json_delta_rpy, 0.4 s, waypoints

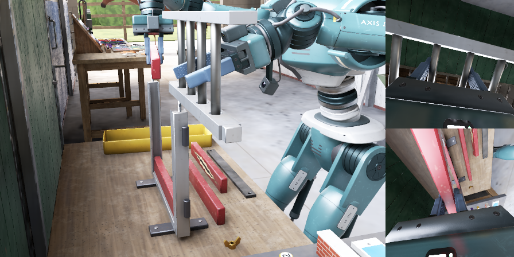R 516 -59 403, 4 23 -97, -99 15 0, 22. L 548 428 443, 94 -1 -34, 1 100 1, 79. Base. Camera 705 1036 552, -25 -92 -30, -96 27 -1

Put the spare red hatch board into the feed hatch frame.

{"right": {"position": {"x": -7.2, "y": 87.2, "z": -6.0}, "rotation": {"roll": 0.1, "pitch": -0.5, "yaw": 8.1}, "grip": 0.00}, "left": {"position": {"x": -1.5, "y": -0.5, "z": 3.2}, "rotation": {"roll": 0.1, "pitch": -0.3, "yaw": -0.1}, "grip": 0.36}}
